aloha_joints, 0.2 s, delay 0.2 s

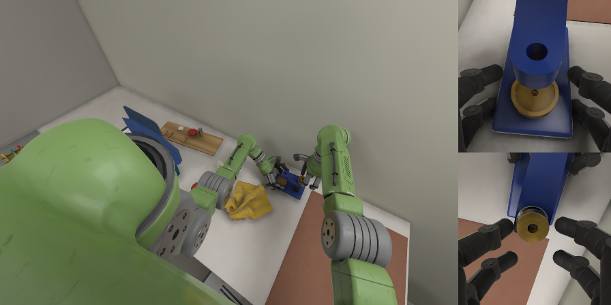R joints -25 33 43 17 37 -114 40, 602 38 973, 0 -1 -100, 93 37 -1, 38, tips 18 -27 147, 18 27 147, -18 26 147, -18 -26 146. L joints 15 14 32 33 84 -104 22, 585 128 888, 15 -77 -62, -98 -19 0, 59, tips 18 38 147, 18 -37 146, -18 -44 147, -18 43 147. Torso joints 805. Base. Head 39 51. Camera 94 49 1646, 48 39 -78, 63 -78 0
[0.258, 0.248, 0.555, 0.583, 1.472, -1.820, 0.382, 0.47, 0.018, 0.038, 0.147, 0.018, -0.037, 0.146, -0.018, -0.044, 0.147, -0.018, 0.043, 0.147, -0.428, 0.584, 0.744, 0.297, 0.654, -1.995, 0.704, 0.30, 0.018, -0.027, 0.147, 0.018, 0.027, 0.147, -0.018, 0.026, 0.147, -0.018, -0.026, 0.146, 0.805, 0.000, 0.000, 0.000, 0.684, 0.898]

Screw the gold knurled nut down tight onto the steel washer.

[0.260, 0.246, 0.556, 0.584, 1.472, -1.821, 0.383, 0.47, 0.018, 0.038, 0.147, 0.018, -0.038, 0.146, -0.018, 0.000, 0.135, -0.018, 0.001, 0.135, -0.439, 0.683, 0.567, 0.387, 0.659, -2.003, -0.175, 0.30, 0.018, -0.028, 0.147, 0.018, 0.028, 0.146, -0.018, 0.026, 0.146, -0.018, -0.026, 0.146, 0.805, 0.000, 0.000, 0.000, 0.683, 0.898]
